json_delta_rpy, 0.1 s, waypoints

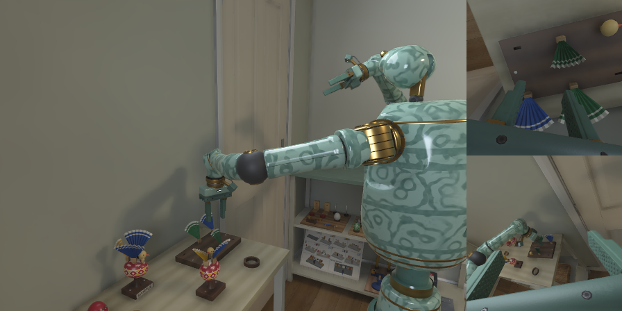R 421 -89 570, 52 75 -41, 67 -66 -34, 110. L 527 410 114, 2 1 -100, 9 100 1, 49. Base. Camera -371 1037 585, 76 -61 -22, -62 -78 -1

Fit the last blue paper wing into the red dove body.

{"right": {"position": {"x": -0.3, "y": 0.3, "z": 0.0}, "rotation": {"roll": 0.1, "pitch": -0.2, "yaw": 0.0}}, "left": {"position": {"x": 14.7, "y": -10.8, "z": -3.9}, "rotation": {"roll": -0.3, "pitch": -0.2, "yaw": 11.6}}, "base": {"forward": 0.0, "left": -0.3, "turn_left": 0.0}}
